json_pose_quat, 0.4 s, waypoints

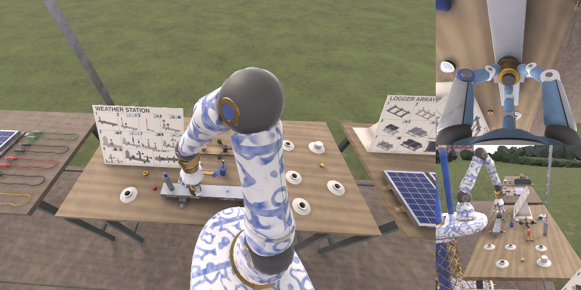R 360 145 80, 0 1 -100, -66 75 1, 34, tips 0 -24 146, 21 14 146, -22 13 146. Base. Head -14 50. Camera 15 132 755, 62 -16 -77, -25 -97 0
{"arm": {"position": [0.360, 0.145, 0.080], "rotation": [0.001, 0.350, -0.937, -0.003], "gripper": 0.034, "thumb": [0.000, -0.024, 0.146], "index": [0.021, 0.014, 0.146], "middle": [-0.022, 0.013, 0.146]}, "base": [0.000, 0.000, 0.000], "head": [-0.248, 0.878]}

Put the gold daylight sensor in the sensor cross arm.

{"arm": {"gripper": 0.016, "thumb": [0.000, -0.020, 0.144], "index": [0.015, 0.011, 0.144], "middle": [-0.017, 0.010, 0.144]}, "head": [-0.245, 0.879]}
